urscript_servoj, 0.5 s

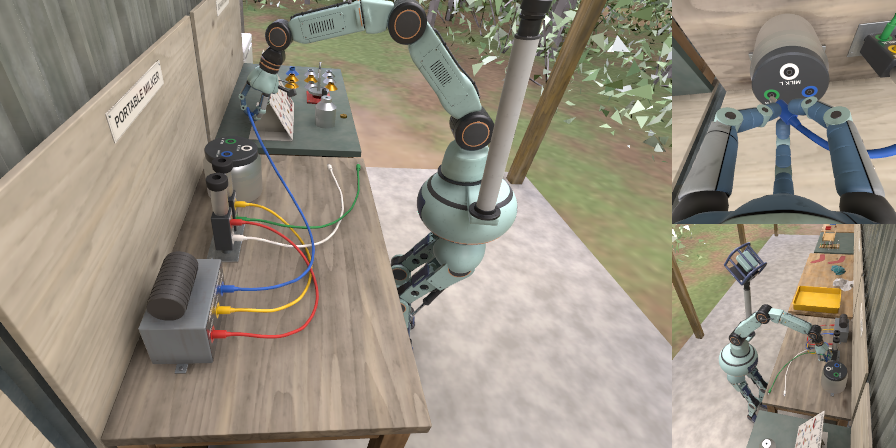R joints -8 31 70 3 52 -64, 659 101 1105, 34 10 -94, 30 93 21, 12, tips 0 -12 144, 15 6 146, -13 6 145. Torso joints 288. Base. Camera 215 1187 1607, 10 -77 -63, -98 -20 8
servoj([-0.1347, 0.5374, 1.2146, 0.0466, 0.9093, -1.1147])
rq_move(233)
set_thumb([0.000, -0.012, 0.144])
set_index([0.015, 0.006, 0.146])
set_middle([-0.013, 0.006, 0.145])
set_torso([0.288])
set_base([0.000, 0.000, 0.0000])

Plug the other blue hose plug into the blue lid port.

servoj([-0.0533, 0.7505, 0.9752, 0.6285, 0.9831, -1.2949])
rq_move(255)
set_thumb([0.000, -0.008, 0.142])
set_index([-0.007, 0.002, 0.134])
set_middle([0.006, -0.001, 0.134])
